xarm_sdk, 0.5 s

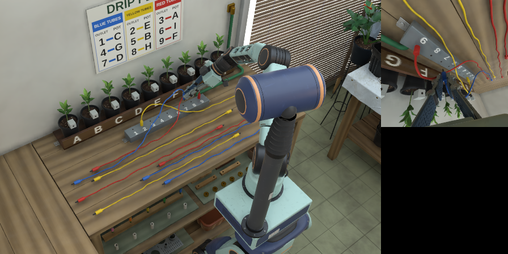R 646 -103 114, 33 58 -74, -88 48 -2, 12. Base. Camera -536 780 1486, 54 -41 -73, -58 -82 4
arm.set_servo_cartesian([645.9, -103.2, 114.5, -178.4, 42.1, -117.5])
arm.set_gripper_position(76)
base.move(0.0, 0.0, 0.0)

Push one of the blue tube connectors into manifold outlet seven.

arm.set_servo_cartesian([648.5, -101.5, 91.0, -179.3, 45.3, -119.2])
arm.set_gripper_position(1)
base.move(-0.1, 0.2, 0.0)
